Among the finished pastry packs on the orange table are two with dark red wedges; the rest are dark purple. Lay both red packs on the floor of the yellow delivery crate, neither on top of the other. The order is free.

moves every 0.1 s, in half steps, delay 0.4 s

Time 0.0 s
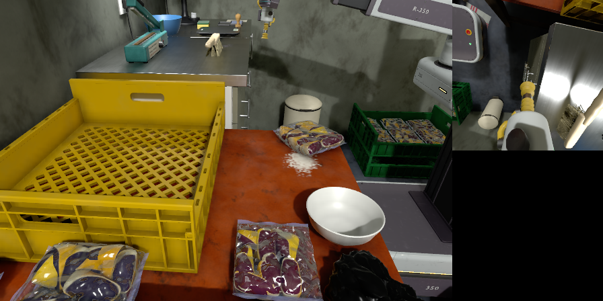C532 R532556524493599485405488470040e560513527

hold
R505500486502502504500
R515502462505504512500
R526504433508506521500
R534508412511510529500
R537512400509510533500
R539516396507510533500
R538520394503510534500
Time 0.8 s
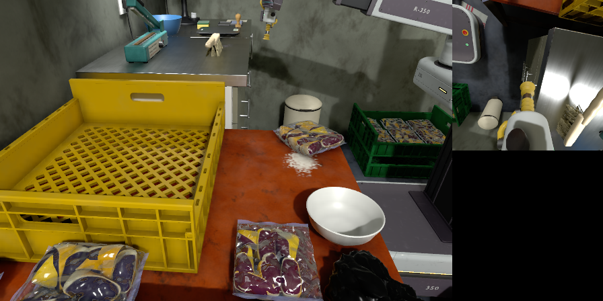C532 R534556520487598488405484472040e562513523

R539524396499510532500
R537528398494508523500
R535530402489506511500
R528528417488504501500
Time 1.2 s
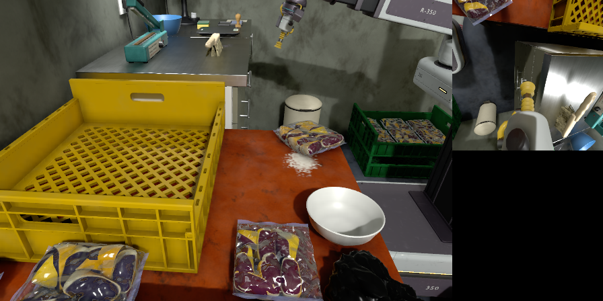C532 R541559500465594495409465477040e580518504

R523522440492502497500
R516518456493502495500
R513516465495502494500
R511516469495502494500
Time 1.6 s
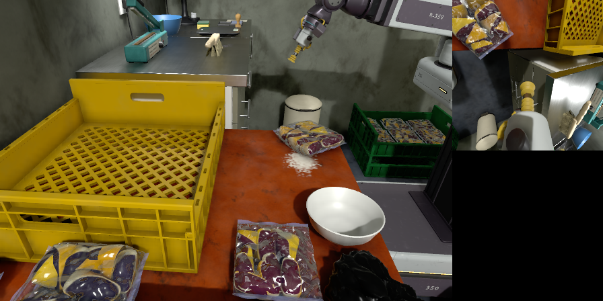C532 R548564482453588494414453483040e595525488

R511516469
R511516469496500496500
R511516469496502496500
R511516469495502494500
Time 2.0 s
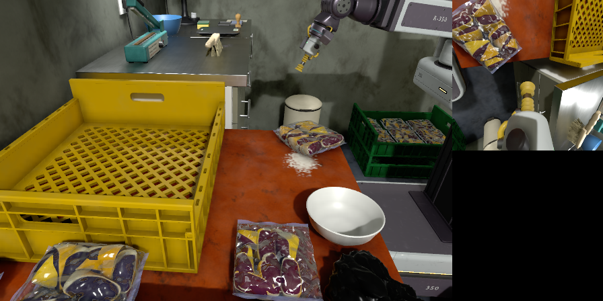C532 R552568471456589491412455487040e597528481

R511518469497502494500
R513520469498502496500
R513522469498502496500
R513522467496502496500
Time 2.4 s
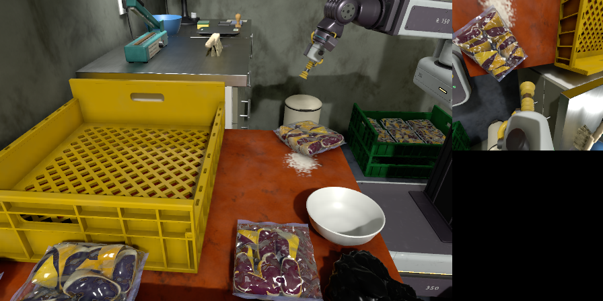C532 R554571465458590489411457489040e598530477

R511522465
R510518475496502498500
R505510487
R502502498
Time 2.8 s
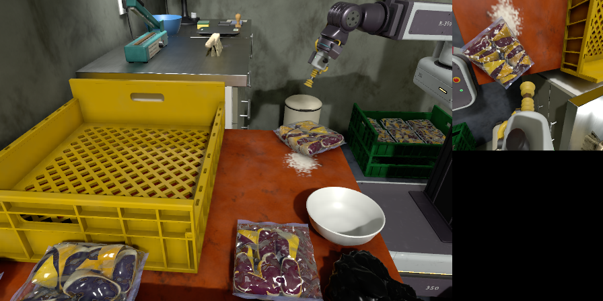C532 R556575459460591488409459491040e599533472

hold
hold
R504534496505500489500
R507568489508500477500
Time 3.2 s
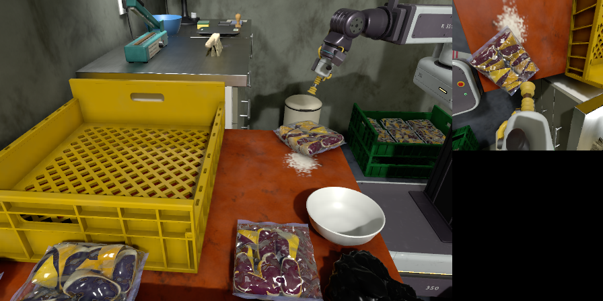C532 R558578454461591487409460493040e600536469

R507588487511500467500
R507590491511500465500
R506584495511500467500
R504574498510500473500
R502554498506498483500
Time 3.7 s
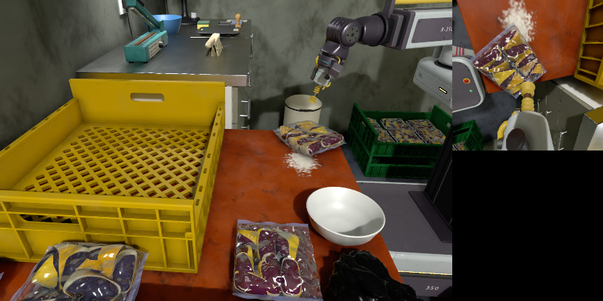C532 R559587453470595490405470492040e598540467

R500536500503498492500
R500522500502500496500
R500514500
hold
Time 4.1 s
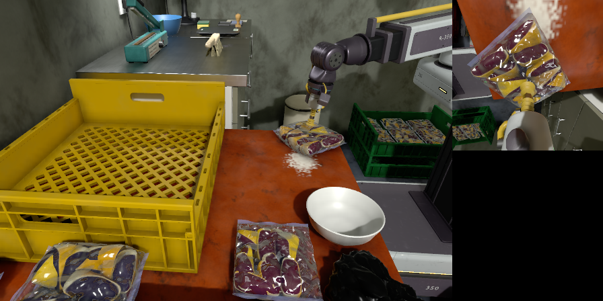C532 R560603452491600497401490490040e588551462

hold
R502502502500500500460
hold
R500502500
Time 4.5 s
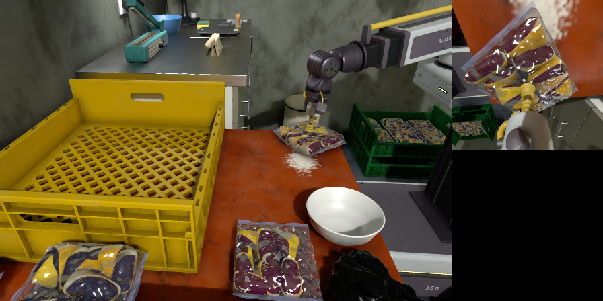C532 R560607452493600498401493490040e586556461

hold
hold
hold
hold
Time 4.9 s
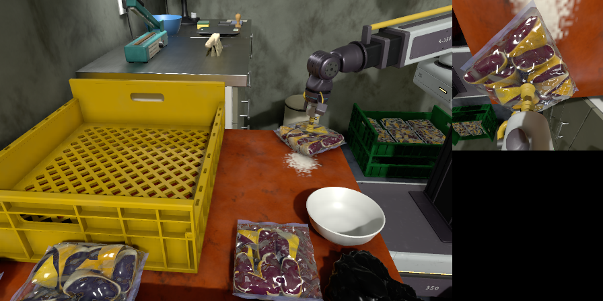C532 R560607452493600498401493490000e586556461

hold
R500494500
R498484500
R494470499
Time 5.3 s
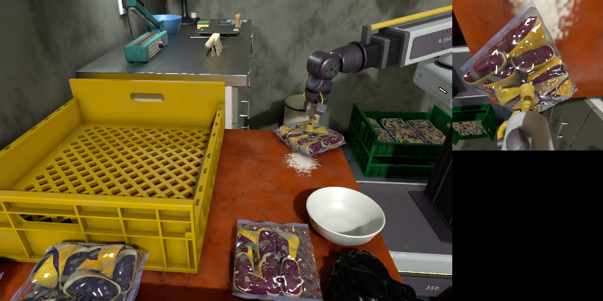C532 R560607452494600498401494490000e586556461

R488456497498500502500
R471438495497500508500
R459424492494502517500
R447420489490504525500
